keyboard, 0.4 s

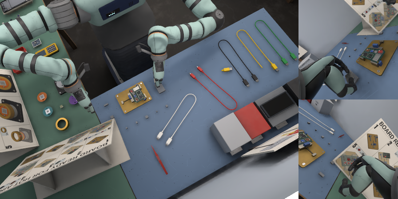R -332 907 254, 0 100 0, 42 0 -91, 15, tips 14 20 91, 14 59 92, 5 37 62. L -64 958 369, -16 98 -8, -21 5 98, 8, tips 15 -24 91, 15 -52 92, 5 -38 53. Base. Camera 1000, -9 95 28, 100 10 0

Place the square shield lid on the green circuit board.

L> a56 s34 q7 j1 x8
